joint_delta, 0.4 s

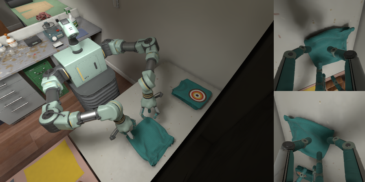R joints 99 24 -92 83 -118 94 49, 610 -77 113, 24 15 -96, -93 31 -18, 49, tips 0 -33 147, 28 16 147, -28 16 147. L joints 109 23 -108 84 -101 79 53, 610 82 116, 24 -15 -96, 93 31 19, 50, tips 0 33 147, 29 -17 147, -28 -16 147. Torso joints 243. Base. Camera 896 -237 901, -48 39 -78, 69 72 -6

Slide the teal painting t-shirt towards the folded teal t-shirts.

R499501468571472501497501t500500500i500500500m500500500 L504490472570463499505501t500500500i500500500m500500500 B500500500
